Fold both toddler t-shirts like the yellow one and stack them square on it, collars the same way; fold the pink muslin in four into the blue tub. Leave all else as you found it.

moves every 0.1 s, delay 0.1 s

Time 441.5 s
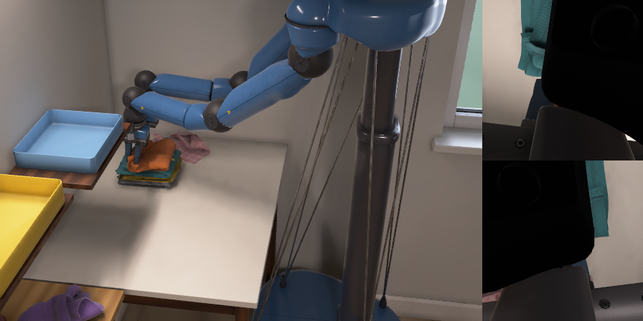C531 R420790758488599495402489515007e507734760 L416790732490599505598511486026e491725688

R491497501500500502500 L491497502500500502500
R491497502500500503516 L491497502500500503508
R492497502 L493497501
R494497501500500502500 L495497501501500502500
L497498500
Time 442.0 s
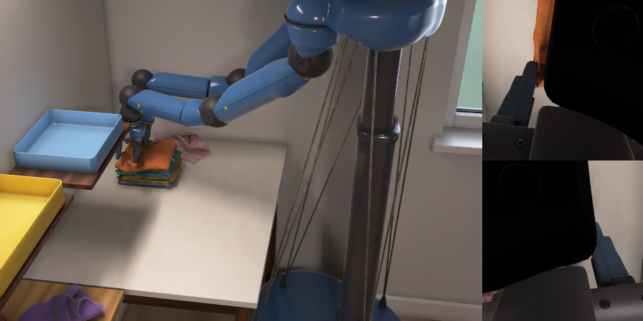C531 R416789758485599495402486515052e505732760 L412788732486599505598514486052e488721689

hold
hold
hold
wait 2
R500495500 L500496501
R500491500501500500500 L500492501
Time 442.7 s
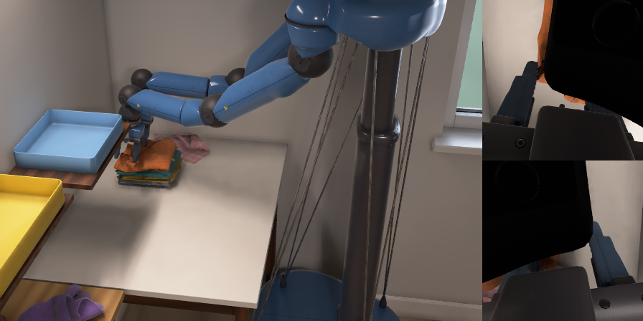C531 R415787758483598495402484515052e505732760 L411787732485599506598516486052e488721689

R501487500501500501500 L501487500500500501500
R502485499501500501503 L503485500500501502503
R503483499501500502500 L504483500500501502500
R505482499500500502506 L504483499501500502507
R506483499500500502500 L505483499501500503500
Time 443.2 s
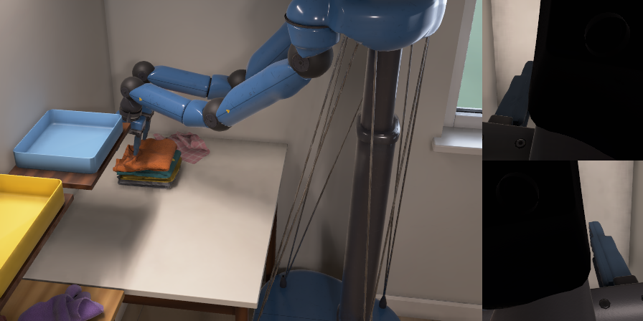C531 R416779758481598496403481514058e507733760 L412779732482598506597519485059e491725687

R506483499500500503500 L506483499500500503500
R506486499 L506486499
R505490499501500501500 L505490499500500501500
R503495499 L503495500
R501499500500500500503
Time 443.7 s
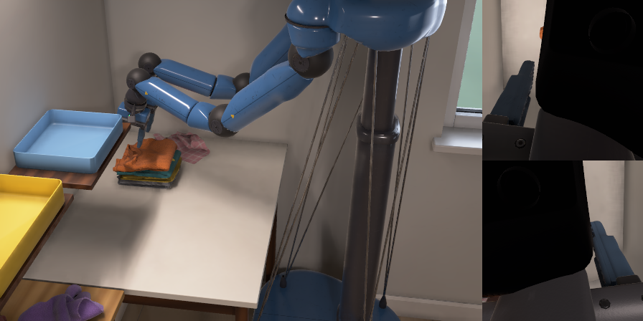C531 R419773758477597497404478514058e509736759 L415773732479597507596522485059e494728687

R500500500 L500499500
hold
hold
R501499500500500500503
R500499500500500500503
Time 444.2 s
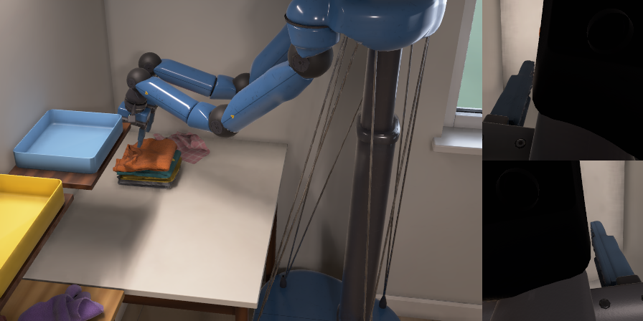C531 R419773758477597497404478514058e509736759 L415773732479597507596522485059e494729686

R500500500
hold
hold
hold
R508500499 L504501500500500500495
R516500498500500499503 L508502499500500500485
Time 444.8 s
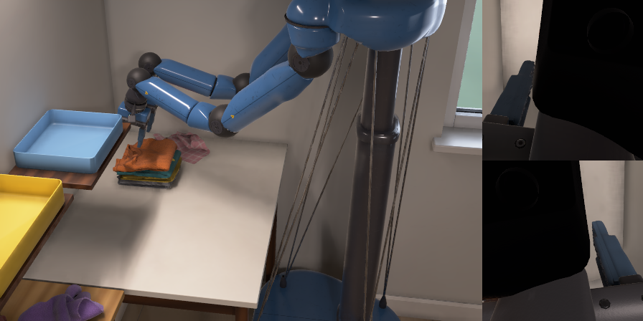C531 R419772758477597497404478514061e509736759 L415773732479597507596522485059e494729686

R522502497499500497500 L512504498
R526504497499500496500 L514506498500499500474
R525506497499500497500 L513507498
R523507497499500497500 L512507498500500499487
R519509498500500496500 L510508499
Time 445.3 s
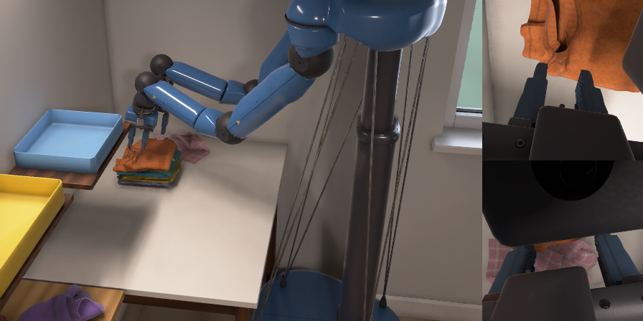C531 R432775756482598495403483515064e517741759 L422776731479597507597522486026e499733685

R515510498500500496504 L508510499500500500490
R511510498499500496500 L505510499500500500500
R507511499499500497500 L503510500
R503513500499500497500 L502511500
R501515500499500496500 L501511500
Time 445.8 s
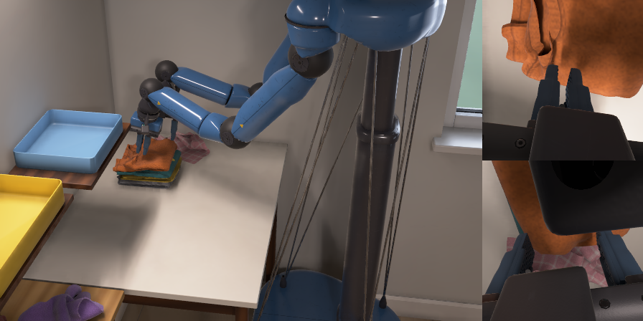C531 R438782755489599494402490515068e522744759 L425782731479598507597521486012e503736683

R501518500500500496500 L500513500
R501520500500500497500 L500513500
R501517499500500498500 L500511500
R501512500500500498500 L500508500
R501506500 L500505500
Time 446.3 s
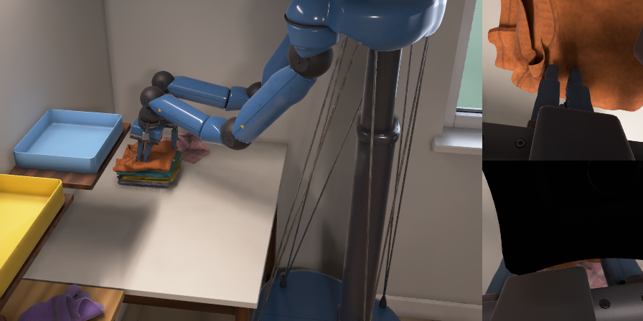C531 R439791755495600494401496515068e521743759 L425788731479598507597521486012e503737683

hold
hold
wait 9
L498499500
L496499500
L494500501
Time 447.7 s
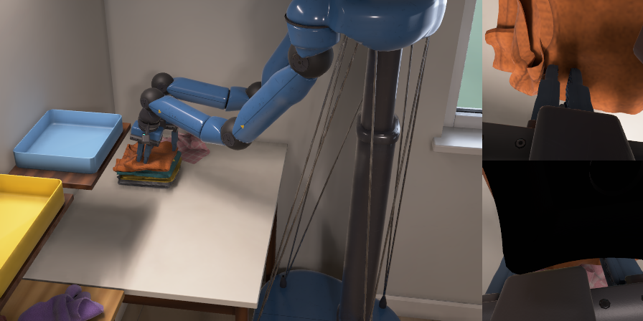C531 R439791755495600494401496515068e521743759 L424789731479598507597521486012e503737683

L492500501
L491500501
L491501501500500501500
L490500501
L490500501
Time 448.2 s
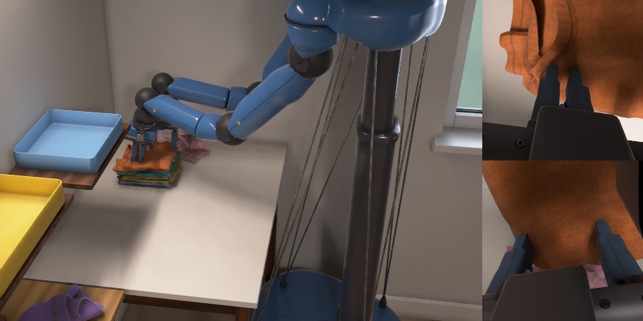C531 R439791755495600494401496515068e521743759 L419789732479598507597522486012e499733685

L488500502500500501500
L487501502
R500501500 L486501503500500501500
L486501503500500502500
L486501503
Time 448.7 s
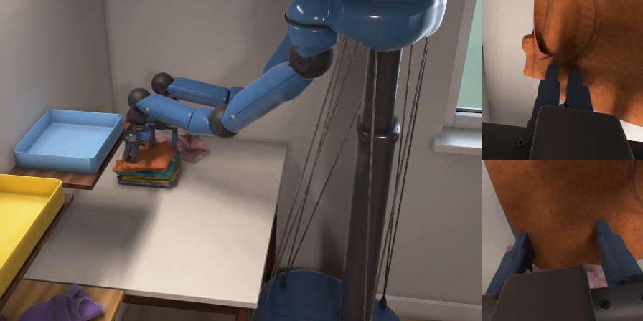C531 R439791755495600494401496515068e521743759 L413790733478597506596523486012e494728687

L488501502501500501500
L491500501501500501500
L495498501500500501500
L498495500500500501500
L500490500
